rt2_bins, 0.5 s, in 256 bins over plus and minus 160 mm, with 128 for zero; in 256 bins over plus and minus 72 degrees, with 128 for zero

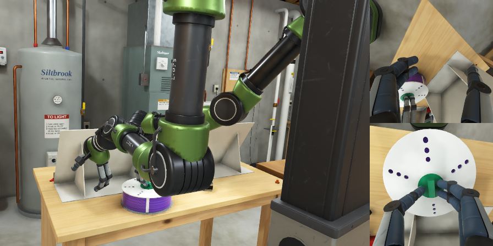R 587 -34 947, -1 6 -100, -7 100 6, 24, tips 0 -21 146, 12 20 146, -12 20 147. L 559 201 1002, 34 -2 -94, 87 39 30, 99, tips 0 82 142, 12 -34 147, -12 -34 147. Base. Camera -352 569 1379, 77 -62 -17, -62 -78 7

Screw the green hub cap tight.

0 128 128 128 128 128 128 231 128 133 128 128 124 128 128 124 128 128 128 128 128 128 128 54 128 128 128 128 128 128 128 128 128 128 128 128
